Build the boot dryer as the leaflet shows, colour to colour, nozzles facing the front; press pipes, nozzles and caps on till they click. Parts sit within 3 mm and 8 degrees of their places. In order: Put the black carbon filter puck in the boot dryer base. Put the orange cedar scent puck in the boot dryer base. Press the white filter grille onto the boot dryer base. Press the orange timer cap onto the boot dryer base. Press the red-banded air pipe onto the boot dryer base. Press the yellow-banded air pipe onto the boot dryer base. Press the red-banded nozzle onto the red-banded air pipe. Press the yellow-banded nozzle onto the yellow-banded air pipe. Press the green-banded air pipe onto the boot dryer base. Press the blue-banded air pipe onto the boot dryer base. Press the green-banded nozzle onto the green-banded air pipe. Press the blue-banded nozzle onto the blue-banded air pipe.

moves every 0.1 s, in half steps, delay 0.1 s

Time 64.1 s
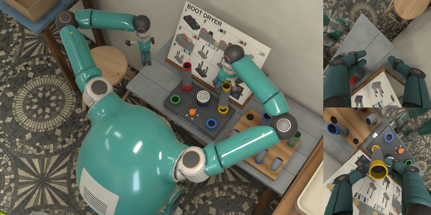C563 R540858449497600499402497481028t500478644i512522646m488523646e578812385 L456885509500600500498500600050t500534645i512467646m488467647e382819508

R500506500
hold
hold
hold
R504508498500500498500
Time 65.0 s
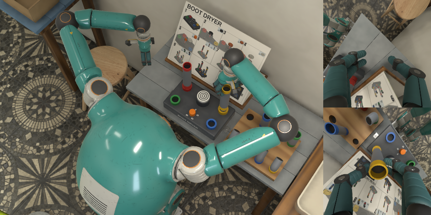C563 R541862449498600500402498481028t500478644i512522646m488523646e579814385 L456885509500600500498500600050t500534645i512467646m488467647e382819508

R500522500e502506500
R500526500
R500522500
R500520500
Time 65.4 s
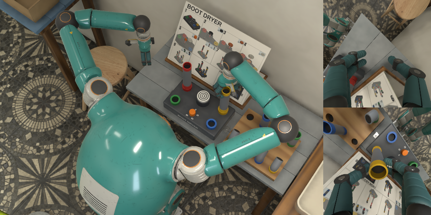C563 R541866449498600501402499481028t500478644i512522646m488523646e579816384 L456885509500600500498500600050t500534645i512467646m488467647e382819508

R500528500
R502532500
R502534498
hold
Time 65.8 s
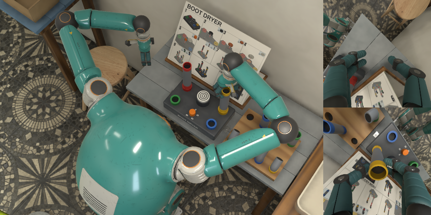C563 R541867449499600502402499481027t500478644i512521646m488523646e579816384 L455885509500600500498500600050t500534645i512467646m488467647e382819508

hold
R500518500
R500506500
R500500500
R500498500
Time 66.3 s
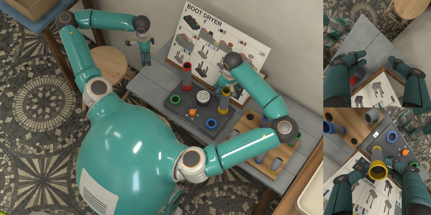C563 R541867449498600501402498481028t500477644i512521646m488523646e579816384 L456885509500600500498500600050t500534645i512467646m488467647e382819508

R500496500
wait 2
R498500500t500528488i500478492m500478492
Rt500510497i500492498m500492498
Rt500499500i500501500m500501500
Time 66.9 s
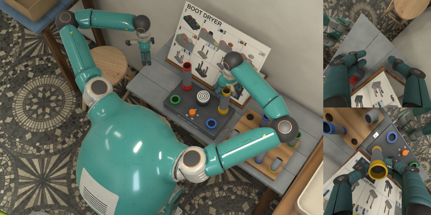C563 R541867449498600500402498481028t500477644i512521646m488523646e579816384 L456885509500600500498500600050t500534645i512467646m488467647e382819508

Rt500498500i500502500m500502500
R500502500t500498500i500503500m500503500
Rt500497500i500504500m500504500
Rt500492500i500509500m500507500
Rt500492500m500506500
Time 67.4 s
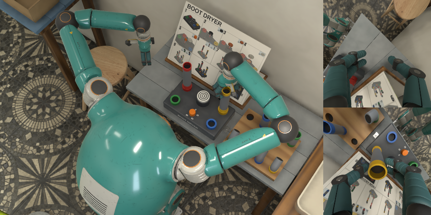C563 R541867449498600500402499481037t500472645i512526646m488527646e579816384 L456885509500600500498500600050t500534645i512467646m488467647e382819508

Rt500495500m500505500
Rt500499501
R500488500t500494501i500507500m500507500
R500468500
